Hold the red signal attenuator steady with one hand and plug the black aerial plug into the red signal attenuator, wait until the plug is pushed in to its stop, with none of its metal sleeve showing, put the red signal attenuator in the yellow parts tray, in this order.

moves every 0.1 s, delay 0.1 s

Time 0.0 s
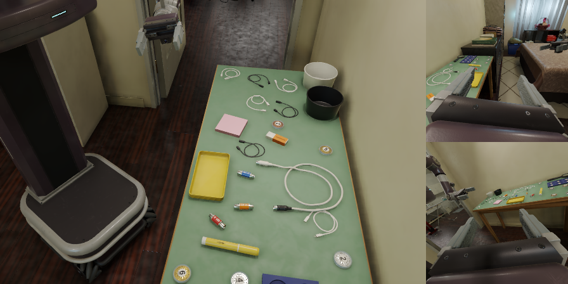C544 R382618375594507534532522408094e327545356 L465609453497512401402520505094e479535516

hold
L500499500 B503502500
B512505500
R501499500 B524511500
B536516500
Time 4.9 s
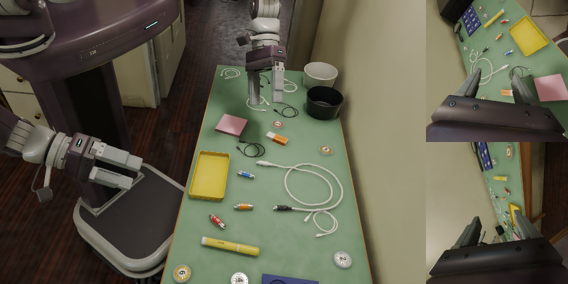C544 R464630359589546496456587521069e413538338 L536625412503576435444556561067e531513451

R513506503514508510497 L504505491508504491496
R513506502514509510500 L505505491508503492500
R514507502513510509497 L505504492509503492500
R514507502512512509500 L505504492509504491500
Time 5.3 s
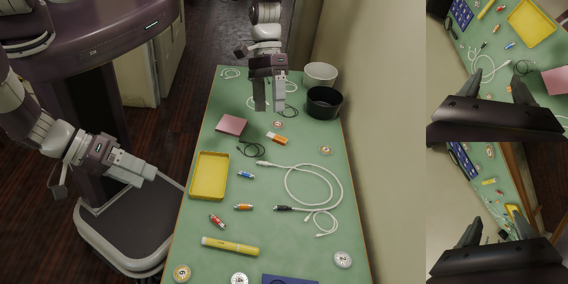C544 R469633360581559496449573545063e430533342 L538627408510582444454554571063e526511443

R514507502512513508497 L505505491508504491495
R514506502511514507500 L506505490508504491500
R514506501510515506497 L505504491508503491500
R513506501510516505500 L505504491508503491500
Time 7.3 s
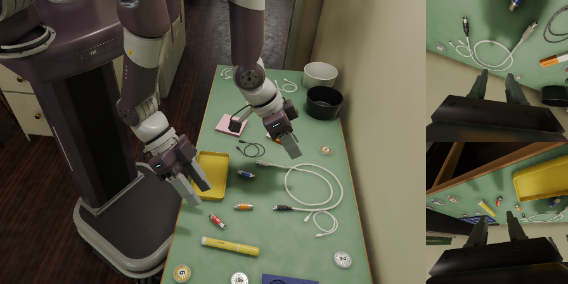C544 R496648358554574459547515587038e472536380 L553640387557582489502512599040e508527411

R508508497506517494500 L509509495508503492496
R508507498505516494500 L507507495506503493500
R507507498504514494500 L505505496504503494500
R505505498504511496500 L504503497503502496500
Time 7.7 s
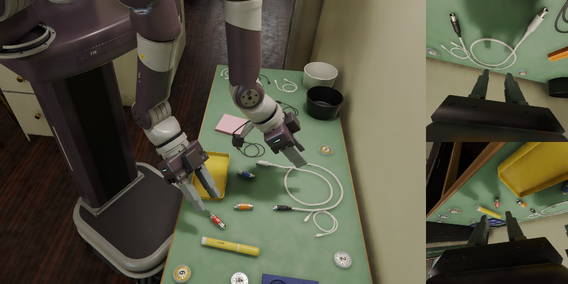C544 R499651357549572452567503574038e474540384 L556643385564577494507502600036e506535408

R502502499502507498497 L502502499502501498500
R500500500501503499497
hold
hold
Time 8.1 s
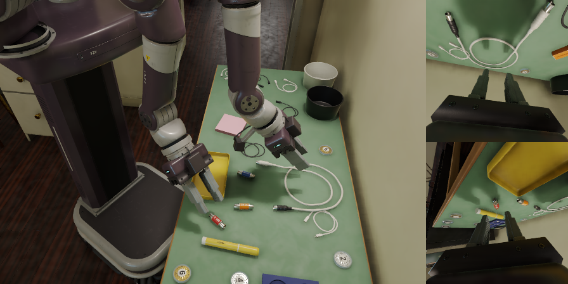C544 R500652356548573451572500570035e474541385 L557644384565576495508500600036e506536407

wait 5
L499498501
R499499501
hold
hold
R502502499
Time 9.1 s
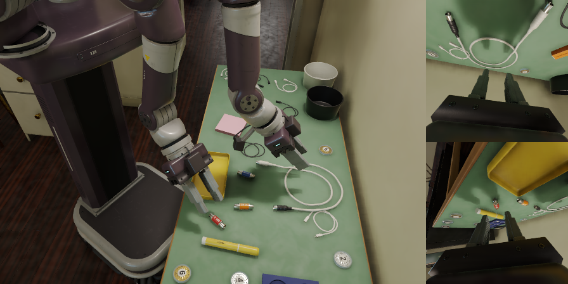C544 R500652356548573451572500570035e474541385 L557644385565576495508500600036e506536407

R504505497500500500494
R506510494
R508514493500499499495
R506514495
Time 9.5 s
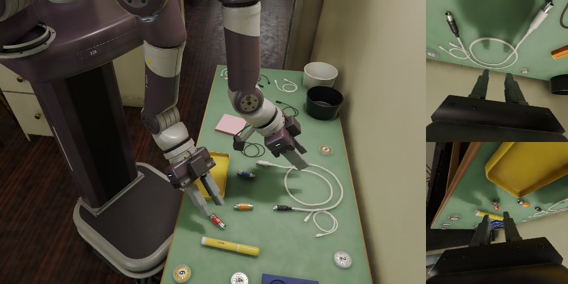C544 R502656354548573451572500570028e475545383 L557644384565576495508500600036e506536407

R502512498
R500509500
R499507501
hold
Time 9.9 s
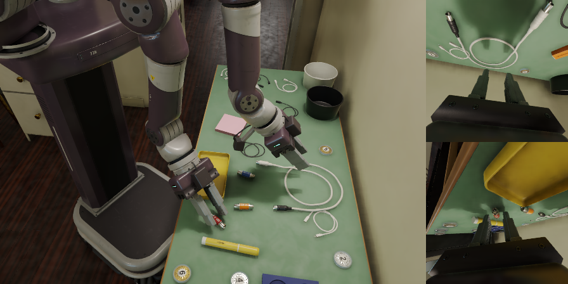C544 R504661353549572451571500570028e475550382 L557644384565576495508500600036e506536407

hold
hold
R499499500500500500472
hold
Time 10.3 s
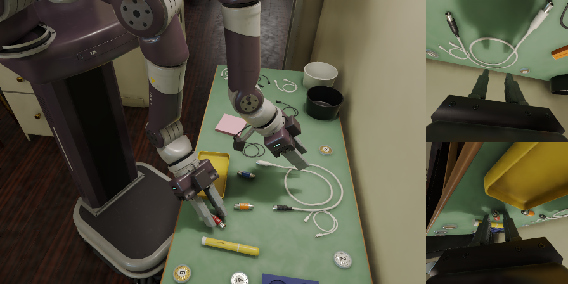C544 R503662353549572451571500570016e475550382 L557644384565576495508500600036e506536407

hold
R500499501
hold
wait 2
R499494500
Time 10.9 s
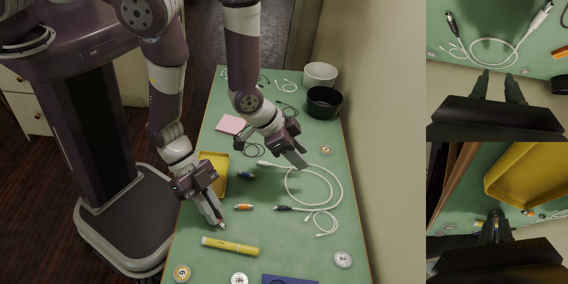C544 R503662353549572451571500570013e475550382 L557644384565576495508500600036e506536407

R499487500
R500480499502499500500
R502477497506499499500
R504480494511498498500
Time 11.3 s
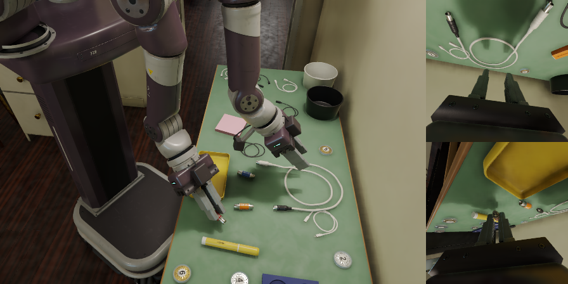C544 R504654353550574454570496571013e474542380 L557644385565576495508500600036e506536407

R505485491516497497500 L499500500
R505487490518496496500 L496501497
R505487490518496496500 L492501492
R504487490518497496500 L486503485
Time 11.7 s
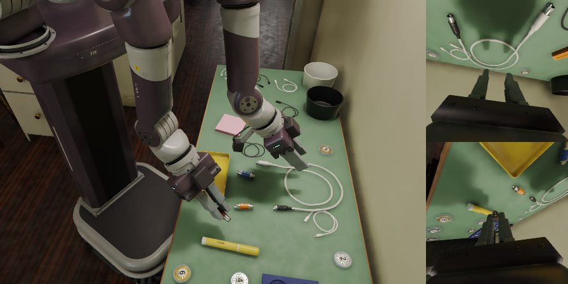C544 R506649349555580475566476571013e467533367 L555645383565576495508500600036e505536406

R504486490518497497500 L481506478
R504486490518496497500 L476507472500500499500
R505485490518496496500 L473509468
R504486491518496496500 L475509470
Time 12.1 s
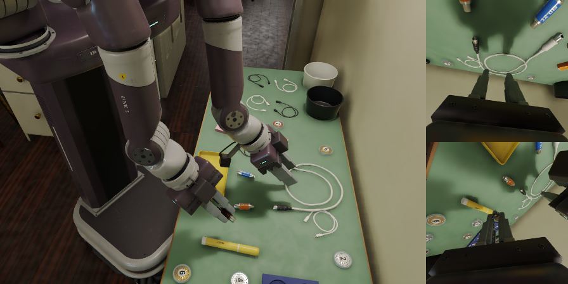C544 R508643345560580499562455564013e462529355 L546648371566575495508500600036e496542401

R504486491518497496500 L480509475
R504485491518497496500 L488508483
R504485491518496497500 L495507491
R504486492517496497500 L498504496
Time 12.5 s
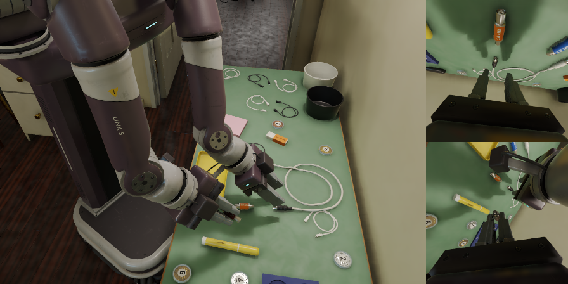C544 R510637340563574522556436553013e457528345 L540652363566575495507500600036e490549398

R503488494515497497500
R502490496510498498500
R501493498506499499500
R501497500503499499500
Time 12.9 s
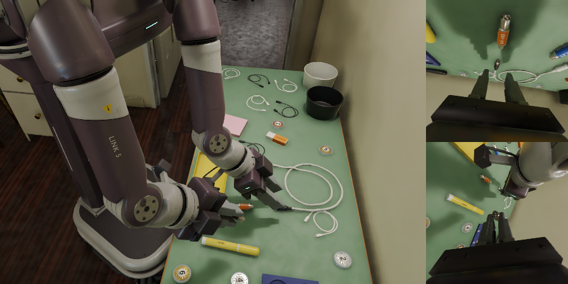C544 R511633338564568536553427543013e455531340 L539652363566575495508500600036e490549398

hold
hold
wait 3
R500498502 L501499502
hold
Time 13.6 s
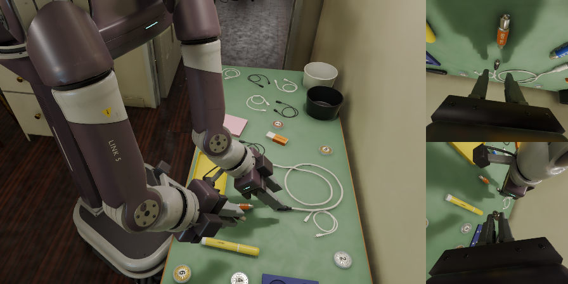C544 R512633338565567537552426543013e455531340 L540652363566575495508500600036e490549398

hold
hold
L505501500500500500495
L511505498499500500490
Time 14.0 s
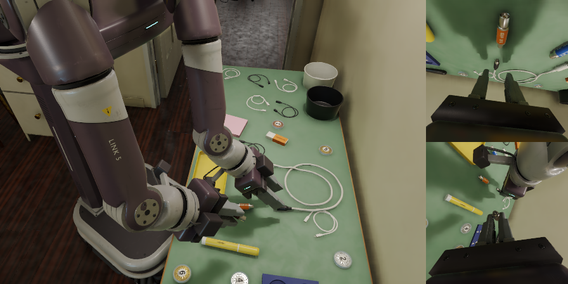C544 R512633338565567537552426543013e455531340 L541653363566575495508500600031e491550398

L514510498499499500500
L513513498
L507512499
L502510501
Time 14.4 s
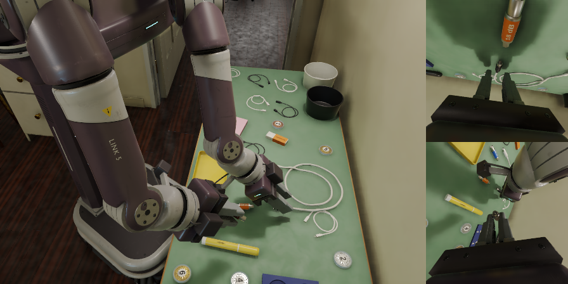C544 R512633338565567537552426543013e455531340 L546658361565575496507500600026e493557399

L500505501
hold
hold
L499499502500500500474
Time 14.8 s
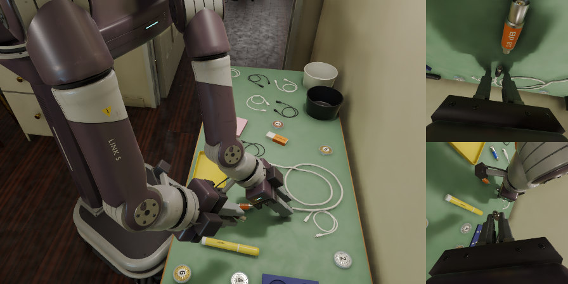C544 R512633338565567537552426543013e455531340 L546659361566575495507500600026e493559400

hold
L500499501
hold
hold
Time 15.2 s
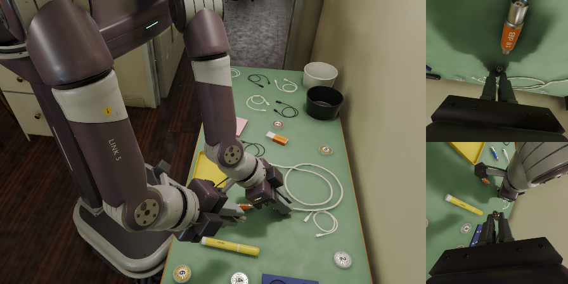C544 R512633338565567537552426543013e455531340 L546659361566575495507500600011e493559400

hold
R501499503 L500493501
R503499505 L500486502
R505499509 L501479502498500501500
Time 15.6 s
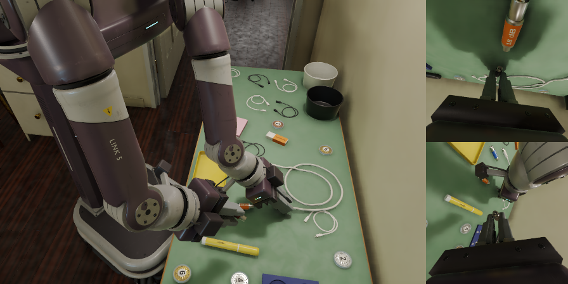C544 R512633339565567537552426543013e455531340 L546657361566575495507500600011e494556399

R507499512 L502476503495500503500
R510499516 L504480504491501507500
R513500519 L506488505487501510500
R515500523 L507492506485501511500
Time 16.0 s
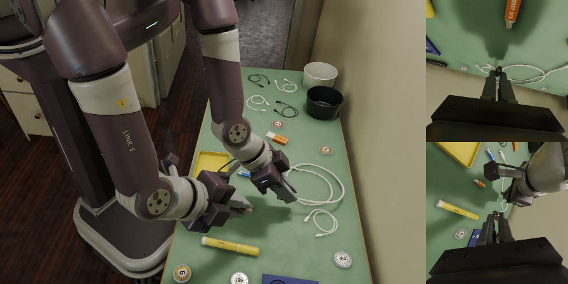C544 R517633345565567537552426543013e459531344 L548649362559579484508514599011e499543402

R516500525 L507493507485501511500
R517499525 L506493507486502511500
R517499525 L507494507485502511500e522490520
R517500525 L507495507485501511500e524494520
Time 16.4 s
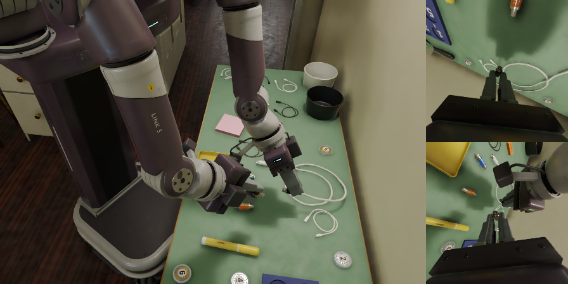C544 R524634355564567536552427543013e465531351 L551646364546582465507536593011e507537409

R517500526e509502509 L507495507485501511500e522498521
R517500525 L507495506485502511500
R517500525 L507495505485502511500
R515501523 L506496505484502511500
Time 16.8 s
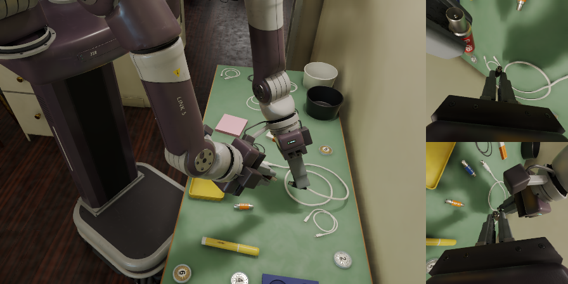C544 R532634365564567536552427543013e471531358 L554645366532579447501556583011e516536418

R513502519 L506497505484502511500
R511503513 L503497504485502510500
R509505508 L498497502487502509500
R505505505 L493498499491501506500
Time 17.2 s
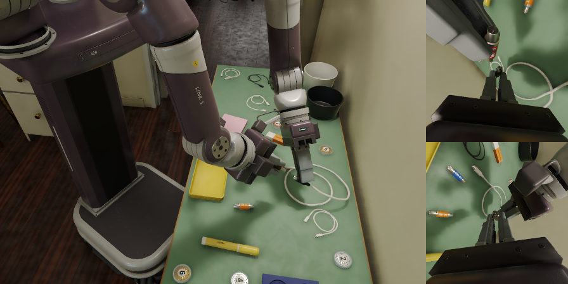C544 R537636371564567536552427543013e475533363 L555644368519570431494571570011e525540425

R503502502 L489500498495500503500
L491499498497500501500
hold
R499500501
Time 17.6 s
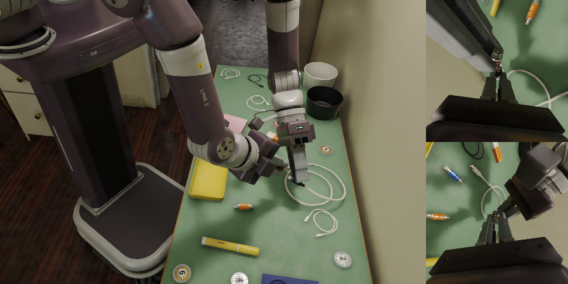C544 R538637372565567536552426543013e475534363 L552644368517567427492574566011e525541425

hold
hold
hold
R498499499 L499499499
hold
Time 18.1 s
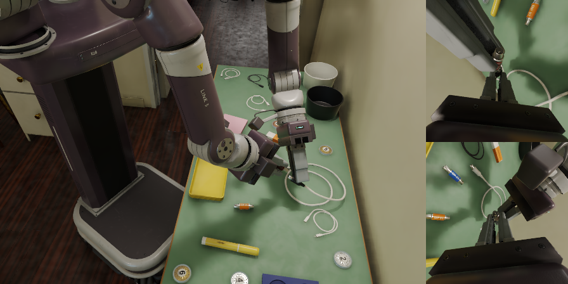C544 R538637372564567536552426543013e475535363 L552644368517567427492574566011e525541425

hold
L499499500
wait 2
L498496501500501501500
L498492501500502501500
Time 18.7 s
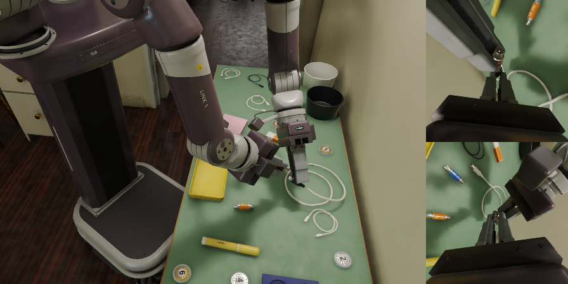C544 R538638372564567536552426543013e475535363 L552644367516567427492574566011e525540425

L499491501500502502500
L498492501
L498495501500501501500
hold
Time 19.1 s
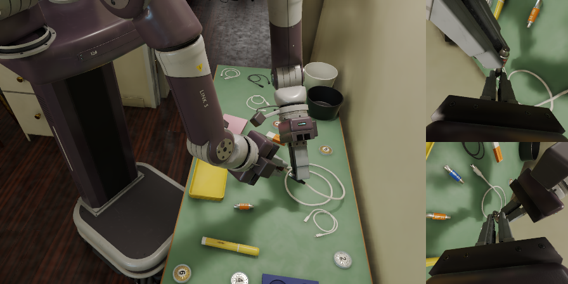C544 R538638372564567536552426543013e475535363 L552641367513567427491574567011e525538425

hold
L498498500
L497497501
L496496502
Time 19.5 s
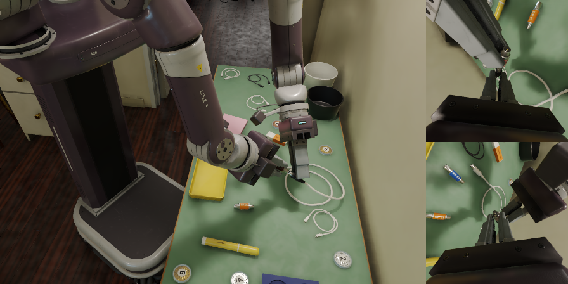C544 R538638372564567536552426543013e475535363 L552640367513567427492574567011e525537425

L495497502
L494497502
L493496503
L492496503
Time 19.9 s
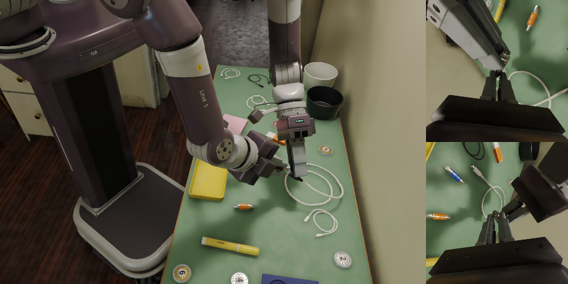C544 R538637372564567537552426543013e475534363 L550640368514567427492574567011e524536425

L491495503
L490495504
L490495504
L491496504
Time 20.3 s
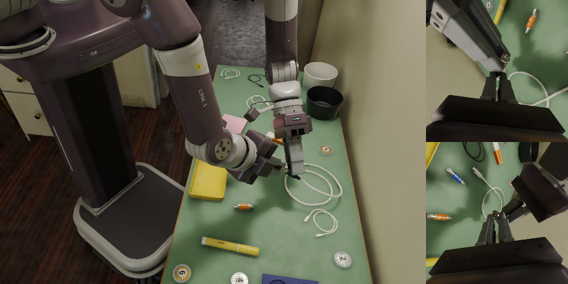C544 R536637372564567538552426543013e475534363 L549639369515567427492574567011e523535425

R505501498499502499500
hold
R505501497 L494497503
L496498502
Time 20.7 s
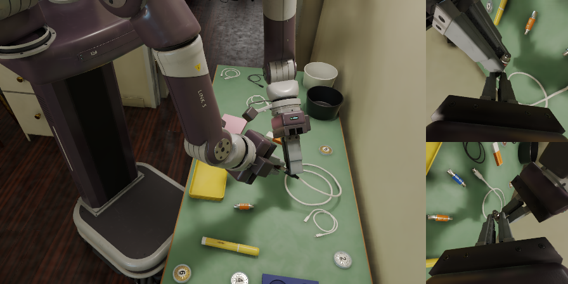C544 R536637372564567538552426543013e475534363 L548638369515567427492574566011e523535425

L499500501
L502501500
L504502500500501501500
hold
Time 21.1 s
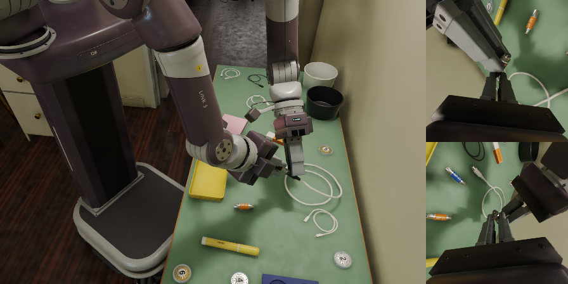C544 R538638372564567537552426543013e475535363 L549639368513567427492574566011e524536425

hold
hold
L500499501498500500500
L499499501496499500500
R499498500 L499499501492499501500
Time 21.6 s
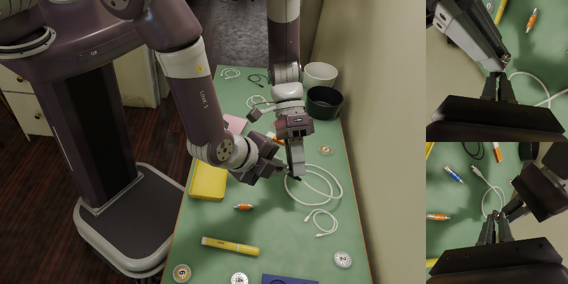C544 R538638372565567537552426543013e475535363 L550639368513565425492576565011e525537426

L498498501489499501500
L497498502490499501500
L495498502492499501500
L493497502495500501500
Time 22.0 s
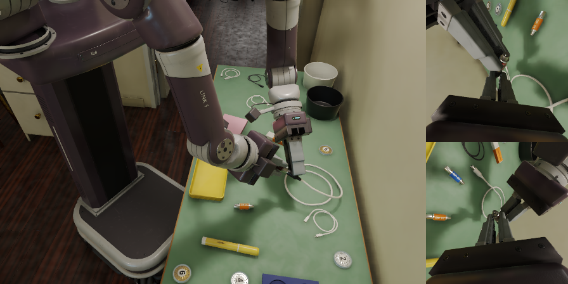C544 R538637372564567537552426543013e475535363 L549639368514555417489584554011e527542428

L492497503
L490496504
L490496505
L491497504
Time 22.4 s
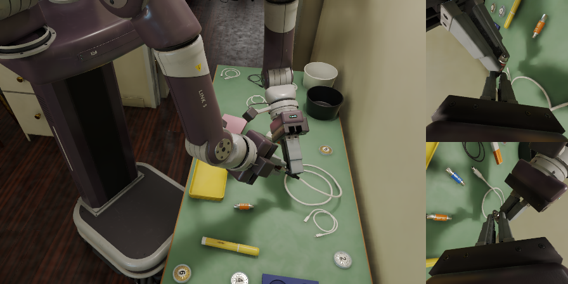C544 R537637372564567538552426543013e475534363 L548638369515552416489585551011e526541428

hold
hold
hold
L496499502
L499500500
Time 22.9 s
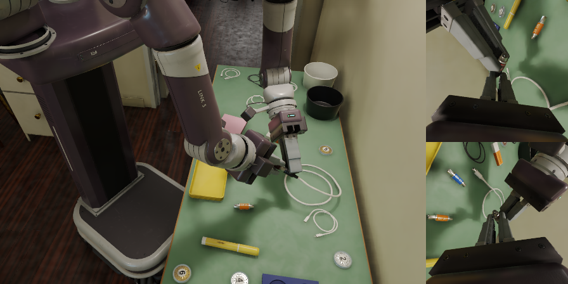C544 R536637372564567538552426543013e475534363 L548638369515552416489585551011e526542428

L501501500
L502501499
L501501500
hold
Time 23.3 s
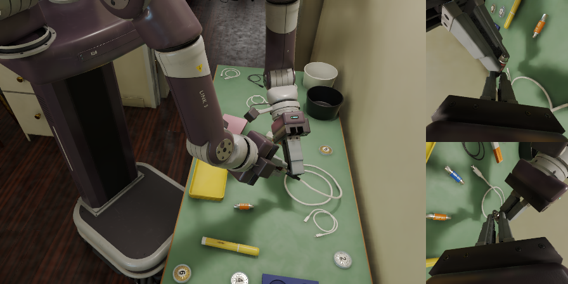C544 R538638372564567537552426543013e475535363 L549639368513552416489585551011e527543428

hold
hold
L500500501500500499515
L500500501500500499513
hold
